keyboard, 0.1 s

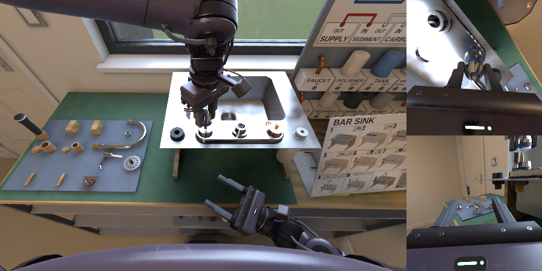R 33 463 162, -86 -19 46, 47 0 88, 66. L 5 347 318, 0 100 0, -73 0 -69, 36. Base. Head 0 53. Camera 647, 0 80 60, 100 0 0

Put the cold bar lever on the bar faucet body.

L> f4 x10
